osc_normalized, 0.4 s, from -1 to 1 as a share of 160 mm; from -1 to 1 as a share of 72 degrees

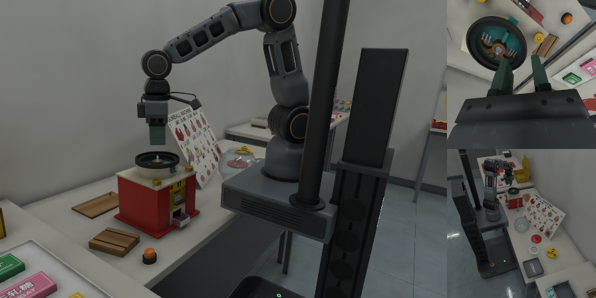R 314 310 262, 0 -1 -100, -69 72 -1, 32. Base. Camera -221 855 464, 50 -82 -29, -85 -53 5

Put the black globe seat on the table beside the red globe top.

[-0.003, 0.008, -0.008, 0.003, -0.002, -0.005, 0.31, 0.000, 0.000, 0.000]
